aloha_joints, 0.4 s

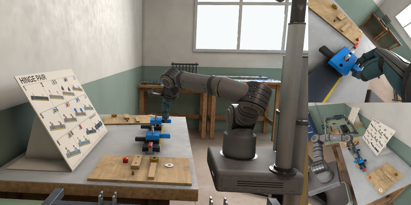R joints 87 -67 67 123 28 71 58, 366 -29 58, 3 -2 -100, 2 -100 2, 12, tips 12 27 104, 20 52 105, 5 52 105. Torso joints 403. Base. Camera 336 1143 327, 7 -98 -17, -100 -7 2
[1.516, -1.163, 1.176, 2.143, 0.488, 1.243, 1.009, 0.15, 0.012, 0.027, 0.104, 0.020, 0.052, 0.105, 0.005, 0.052, 0.105, 0.403, 0.000, 0.000, 0.000]

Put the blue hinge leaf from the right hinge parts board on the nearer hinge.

[1.509, -1.162, 1.200, 2.169, 0.506, 1.207, 1.007, 0.01, 0.015, 0.050, 0.095, 0.018, 0.039, 0.100, 0.004, 0.041, 0.100, 0.403, 0.000, 0.000, 0.000]
